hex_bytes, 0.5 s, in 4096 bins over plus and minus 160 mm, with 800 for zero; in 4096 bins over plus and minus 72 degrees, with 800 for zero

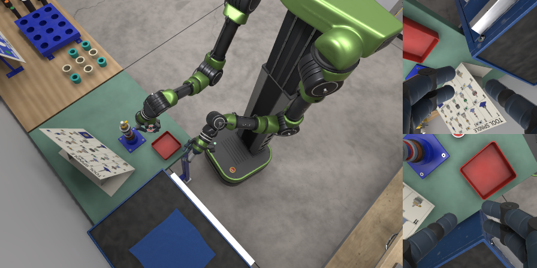R -220 1130 515, 0 100 0, 98 0 20, 26, tips 0 -22 145, 12 21 147, -12 21 147. L -43 1150 394, -56 82 -14, -14 -26 -95, 32, tips 0 25 146, 12 -24 147, -12 -24 147. Base. Camera 2257, 2 92 40, 100 -3 0

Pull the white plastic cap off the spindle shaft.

7FF8107F68027FF800CB38008008008008008008008008008097FE7F18017FB7FEBE6800800800800800800800800800A24549800
